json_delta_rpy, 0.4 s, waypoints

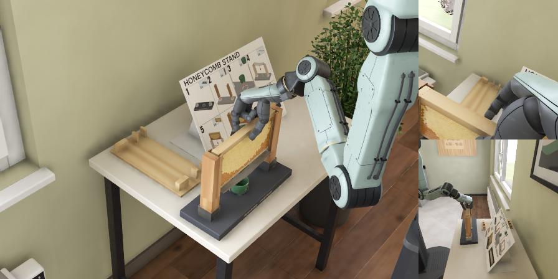R 445 -173 250, 8 27 -96, 99 -10 6, 18, tips 20 31 149, 20 82 150, 8 53 86, -13 49 79. Base. Camera -91 1030 1233, 37 -69 -61, -86 -51 5

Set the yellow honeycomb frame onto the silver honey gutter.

{"arm": {"position": {"x": -4.3, "y": -2.5, "z": 20.0}, "rotation": {"roll": -0.5, "pitch": 0.3, "yaw": -0.5}, "grip": 0.21, "thumb": {"thumb_x": -1.0, "thumb_y": -4.0, "thumb_z": 0.0}, "index": {"index_x": -1.0, "index_y": 3.9, "index_z": 0.0}, "middle": {"middle_x": 0.1, "middle_y": -0.1, "middle_z": 2.5}, "ring": {"ring_x": 0.0, "ring_y": 0.1, "ring_z": 0.1}}, "base": {"forward": 0.9, "left": 0.0, "turn_left": 0.0}}
